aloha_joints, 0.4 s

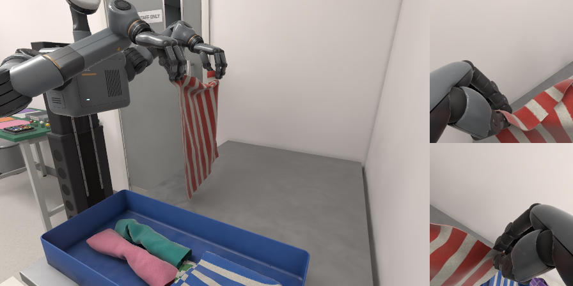R joints 61 54 -37 131 43 -98 73, 555 -84 1224, 27 8 -96, 96 -3 27, 0, tips 17 45 121, 24 56 124, 6 55 124, -13 52 121. L joints 133 89 -122 138 55 -53 89, 558 150 1215, 31 -4 -95, -95 3 -31, 0, tips 16 -42 123, 24 -53 124, 6 -53 124, -13 -48 121. Torso joints 690. Base. Camera 975 -640 1260, -45 83 -32, 88 47 0
[2.325, 1.549, -2.125, 2.403, 0.961, -0.933, 1.548, 0.00, 0.016, -0.042, 0.123, 0.024, -0.053, 0.124, 0.006, -0.053, 0.124, -0.013, -0.048, 0.121, 1.066, 0.941, -0.646, 2.280, 0.743, -1.707, 1.268, 0.00, 0.017, 0.045, 0.121, 0.024, 0.056, 0.124, 0.006, 0.055, 0.124, -0.013, 0.052, 0.121, 0.690, 0.000, 0.000, 0.000]

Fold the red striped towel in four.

[2.339, 1.508, -2.115, 2.386, 1.028, -0.979, 1.533, 0.00, 0.020, -0.063, 0.113, 0.023, -0.041, 0.120, 0.006, -0.047, 0.122, -0.013, -0.048, 0.121, 1.102, 0.938, -0.653, 2.272, 0.750, -1.735, 1.249, 0.00, 0.019, 0.057, 0.115, 0.023, 0.045, 0.120, 0.006, 0.052, 0.122, -0.013, 0.052, 0.121, 0.690, 0.000, 0.000, 0.000]
